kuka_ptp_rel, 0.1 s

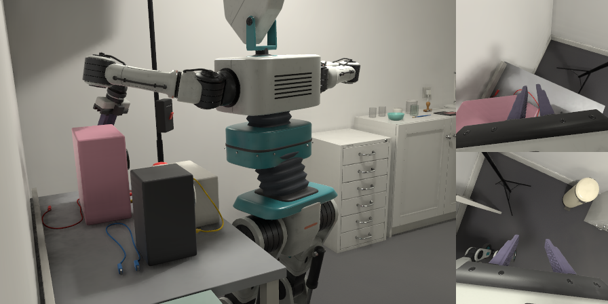R joints 92 80 -85 114 -91 90 -146, 417 -392 190, 14 1 -99, 0 -100 -1, 70. L joints 110 53 -111 98 76 -79 64, 569 353 203, 35 25 -90, 33 -94 -13, 23. Torso joints 380. Base. Camera -972 1011 520, 75 -62 -23, -64 -77 -3

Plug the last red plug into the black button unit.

R: PTP_REL {A1 -0.14, A2 0.03, A3 -0.09, A4 -0.04, A5 -0.09, A6 -0.20, A7 -0.07}
L: PTP_REL {A1 0.81, A2 1.80, A3 -0.36, A4 -4.46, A5 4.40, A6 1.77, A7 -11.44}
SET_torso({t1 1.1})
